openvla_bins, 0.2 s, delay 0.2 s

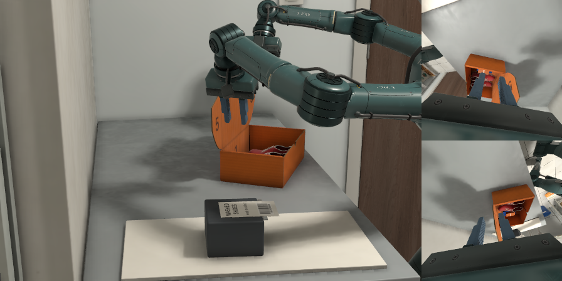R 137 -190 1942, -17 96 -22, 94 10 -31, 30. L 59 -54 1533, 12 78 62, -94 -11 32, 30. Base. Camera 600, -1 -96 -30

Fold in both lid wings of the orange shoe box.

128 128 128 128 128 128 70 113 126 135 138 129 125 69 128 128 128
